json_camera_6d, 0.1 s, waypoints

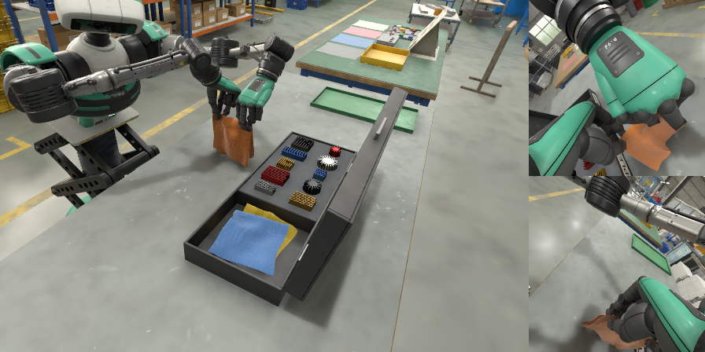R -128 -183 976, -8 80 60, 58 -45 68, 0, tips 14 34 125, 25 47 125, 6 50 126, -10 43 56, -22 42 51. L -48 -142 932, -8 79 61, 58 -46 67, 0, tips 15 -37 124, 25 -52 126, 5 -50 125, -10 -43 56, -22 -42 51. Base. Camera 588, 8 -80 -60
{"right": {"position": [-0.128, -0.183, 0.976], "rotation": [-0.810, -0.402, 0.426, 0.580, -0.450, 0.679], "gripper": 0.000, "thumb": [0.014, 0.034, 0.125], "index": [0.025, 0.047, 0.125], "middle": [0.006, 0.050, 0.126], "ring": [-0.010, 0.043, 0.056], "little": [-0.022, 0.042, 0.051]}, "left": {"position": [-0.048, -0.142, 0.932], "rotation": [-0.812, -0.401, 0.424, 0.578, -0.460, 0.674], "gripper": 0.000, "thumb": [0.015, -0.037, 0.124], "index": [0.025, -0.052, 0.126], "middle": [0.005, -0.050, 0.125], "ring": [-0.010, -0.043, 0.056], "little": [-0.022, -0.042, 0.051]}, "base": [0.000, 0.000, 0.000]}

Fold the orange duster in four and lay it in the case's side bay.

{"right": {"position": [-0.126, -0.186, 0.947], "rotation": [-0.854, -0.365, 0.370, 0.513, -0.483, 0.709], "gripper": 0.000, "thumb": [0.019, 0.070, 0.107], "index": [0.018, 0.032, 0.118], "middle": [0.004, 0.032, 0.115], "ring": [-0.010, 0.043, 0.055], "little": [-0.021, 0.042, 0.051]}, "left": {"position": [-0.041, -0.149, 0.909], "rotation": [-0.858, -0.363, 0.364, 0.509, -0.492, 0.707], "gripper": 0.000, "thumb": [0.020, -0.071, 0.107], "index": [0.019, -0.036, 0.118], "middle": [0.005, -0.034, 0.115], "ring": [-0.011, -0.044, 0.055], "little": [-0.022, -0.042, 0.051]}, "base": [0.000, 0.000, 0.001]}
